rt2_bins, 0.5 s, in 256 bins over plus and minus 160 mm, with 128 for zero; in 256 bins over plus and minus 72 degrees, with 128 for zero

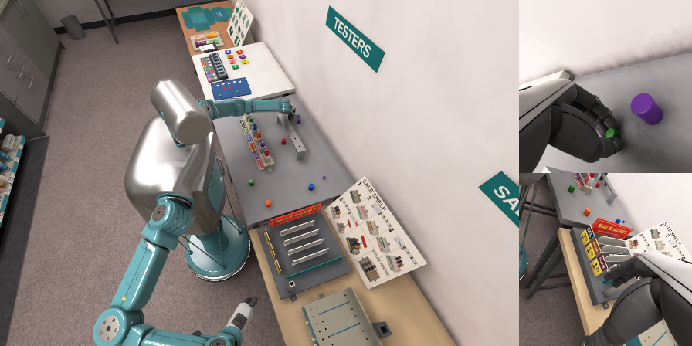R 280 -484 188, 0 0 -100, 51 86 0, 96, tips 15 -12 123, 24 105 124, 4 106 125. L 493 646 16, 2 6 -100, -33 -94 -6, 12, tips 15 -34 125, 23 -61 125, 6 -60 125. Base. Camera 355 -535 1114, -4 56 -83, 100 4 -2

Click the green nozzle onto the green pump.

0 128 128 128 128 128 128 0 128 128 128 128 128 128 128 128 128 128 128 128 127 129 128 240 128 124 128 128 133 128 128 132 128 128 128 128
